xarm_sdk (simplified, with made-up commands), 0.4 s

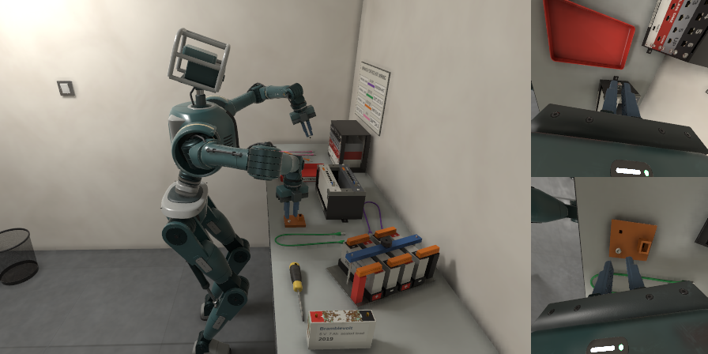R 366 -190 58, -1 0 -100, 93 36 0, 24. L 481 224 237, 37 -1 -93, 93 4 37, 9. Base. Camera 250 -1205 712, 2 90 -44, 100 -2 0
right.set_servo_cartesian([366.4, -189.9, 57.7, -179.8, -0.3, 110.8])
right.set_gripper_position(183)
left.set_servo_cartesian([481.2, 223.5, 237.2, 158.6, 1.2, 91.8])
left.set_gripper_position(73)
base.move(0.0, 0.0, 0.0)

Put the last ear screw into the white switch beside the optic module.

right.set_servo_cartesian([362.8, -178.7, 35.3, -180.2, -0.5, 110.8])
left.set_gripper_position(0)
base.move(-0.1, 0.0, 0.0)
